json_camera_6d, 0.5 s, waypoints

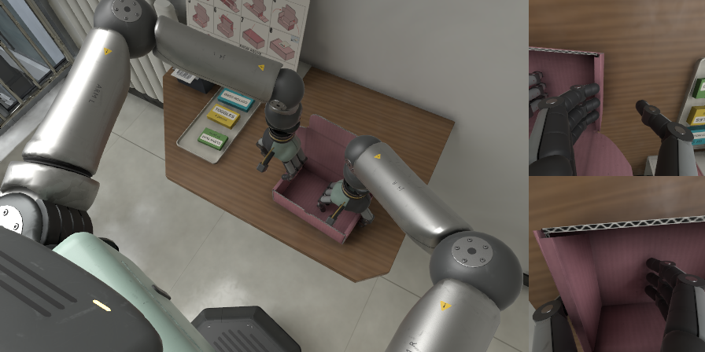R 210 94 949, 4 45 89, -81 -51 29, 85, tips 0 -52 145, 23 50 146, 0 51 147, -23 50 146. L 39 -35 949, 0 43 90, -81 -53 25, 52, tips 0 37 145, 23 -33 145, 0 -32 145, -23 -34 145. Base. Camera 913, -6 -47 -88
{"right": {"position": [0.210, 0.094, 0.949], "rotation": [-0.584, 0.736, -0.343, -0.811, -0.508, 0.290], "gripper": 0.085, "thumb": [0.000, -0.052, 0.145], "index": [0.023, 0.050, 0.146], "middle": [0.000, 0.051, 0.147], "ring": [-0.023, 0.050, 0.146]}, "left": {"position": [0.039, -0.035, 0.949], "rotation": [-0.587, 0.732, -0.346, -0.810, -0.532, 0.249], "gripper": 0.052, "thumb": [0.000, 0.037, 0.145], "index": [0.023, -0.033, 0.145], "middle": [0.000, -0.032, 0.145], "ring": [-0.023, -0.034, 0.145]}, "base": [0.000, 0.000, 0.000]}

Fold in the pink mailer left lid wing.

{"right": {"position": [0.211, 0.098, 0.953], "rotation": [-0.579, 0.737, -0.348, -0.813, -0.495, 0.307], "gripper": 0.085, "thumb": [0.000, -0.051, 0.145], "index": [0.023, 0.046, 0.147], "middle": [0.000, 0.051, 0.147], "ring": [-0.023, 0.050, 0.146]}, "left": {"position": [0.037, -0.028, 0.967], "rotation": [-0.583, 0.731, -0.355, -0.812, -0.536, 0.232], "gripper": 0.060, "thumb": [0.000, 0.038, 0.145], "index": [0.023, -0.040, 0.148], "middle": [0.000, -0.041, 0.148], "ring": [-0.023, -0.037, 0.147]}, "base": [0.000, 0.000, 0.000]}
